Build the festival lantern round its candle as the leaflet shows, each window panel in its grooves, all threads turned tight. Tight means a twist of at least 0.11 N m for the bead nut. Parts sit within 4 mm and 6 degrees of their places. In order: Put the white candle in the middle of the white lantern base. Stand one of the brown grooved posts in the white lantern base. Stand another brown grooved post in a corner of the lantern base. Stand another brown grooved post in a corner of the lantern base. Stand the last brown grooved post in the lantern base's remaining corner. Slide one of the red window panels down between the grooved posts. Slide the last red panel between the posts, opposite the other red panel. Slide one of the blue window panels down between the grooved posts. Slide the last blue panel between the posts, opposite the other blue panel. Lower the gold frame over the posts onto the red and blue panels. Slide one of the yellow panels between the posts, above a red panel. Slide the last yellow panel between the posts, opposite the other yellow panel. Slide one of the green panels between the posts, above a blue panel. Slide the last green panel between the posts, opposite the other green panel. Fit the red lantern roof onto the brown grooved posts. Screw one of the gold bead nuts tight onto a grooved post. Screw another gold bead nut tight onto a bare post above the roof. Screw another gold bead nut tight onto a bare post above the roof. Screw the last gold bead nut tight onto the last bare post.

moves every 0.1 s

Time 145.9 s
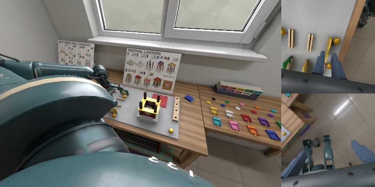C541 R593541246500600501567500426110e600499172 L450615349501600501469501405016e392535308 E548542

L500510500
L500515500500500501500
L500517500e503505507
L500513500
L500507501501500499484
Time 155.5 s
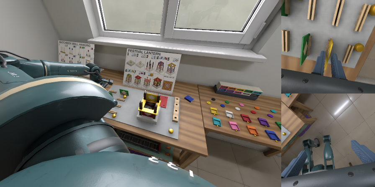C541 R593542246500600501567500426110e600499172 L431624371500600500469500405016e395537314 E548542

L500501500
hold
L500500500500500500484
L500500500
hold
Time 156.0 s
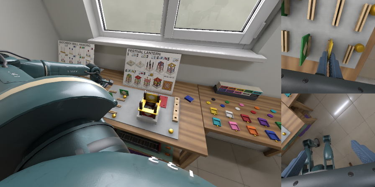C541 R593542246500600501567500426110e600499172 L431624372500600500469500405003e395537314 E548542

hold
hold
hold
L500497500e498503497
L500492500
L500484500
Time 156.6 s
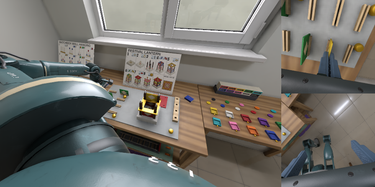C541 R593542246500600501567500426110e600499172 L431622371500600500469500405002e394538313 E548542

L501476499
L506472496
L514470493500500500500
L528469488
L540470482e503503506
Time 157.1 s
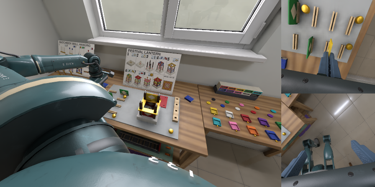C541 R593541246500600501567500426110e600499172 L438607368501600501469501405002e393536310 E548542

L549470477e506506512
L552470476e510505518
L553470475e514505524
L554470475e521506531
L554471476
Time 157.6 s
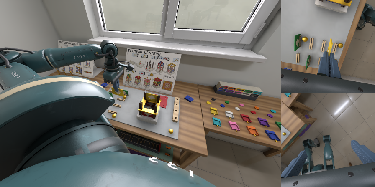C541 R593542246500600501567500426110e600499172 L467590355500600501469501405002e400539321 E548542

L554474475
L554481475
L553488476
L550494477
L545498479
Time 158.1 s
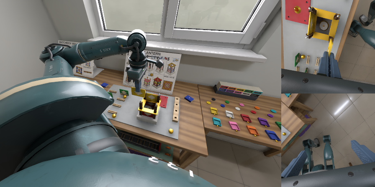C541 R593541246500600501567500426110e600499172 L496580342500600500469500405002e423542342 E548542

L533502485
L520504492
L509508496
L502511499
L499508500
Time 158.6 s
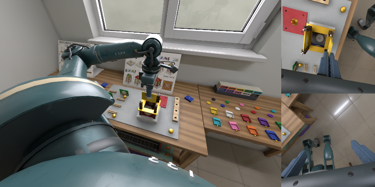C541 R593541246500600501567500426110e600499172 L506583337500600500469500405002e433544347 E548542

hold
hold
hold
L500501500
L500504500
L500506500
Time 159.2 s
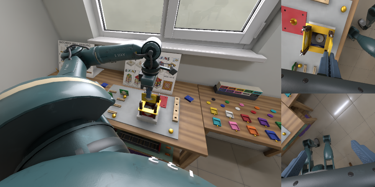C541 R593541246500600501567500426110e600499172 L506585337501600500469500405002e433544347 E548542

L500506500
L501505500
L501505500
L500505500
L500505500
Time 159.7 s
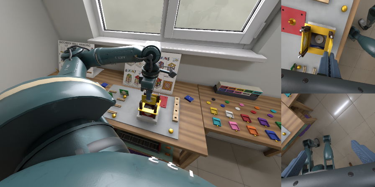C541 R593541246500600501567500426110e600499172 L506588338501600500469500405002e432545347 E548542

L500506500
L500506500
L500504500
hold
hold
hold
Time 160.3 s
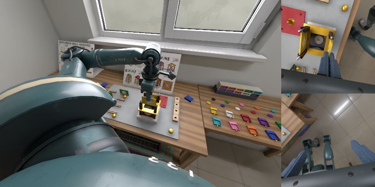C541 R593541246500600501567500426110e600499172 L506590338501600500469500405002e432546347 E548542

L500505500
L500510500
L500517499e497499500
L500522499e497500499
L500519500500499499500e498505498
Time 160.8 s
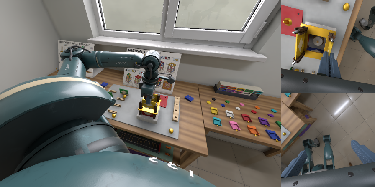C541 R593541246500600501567500426110e600498172 L506596337500600500469500405002e432545347 E548542

L500515500e498504499
L500510500
hold
L500502500
hold
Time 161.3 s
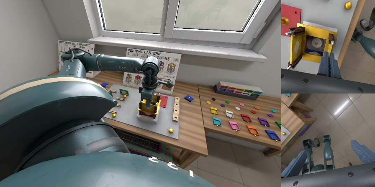C541 R593541246500600501567500426110e600499172 L506601337501600500470501405002e431547347 E548542

hold
L500500500
hold
hold
hold
L500500500500500500514
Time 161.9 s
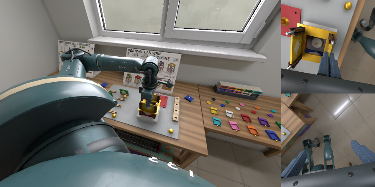C541 R593541246500600501567500426110e600499172 L506601337501600500470501405002e431547346 E548542

hold
hold
hold
hold
hold
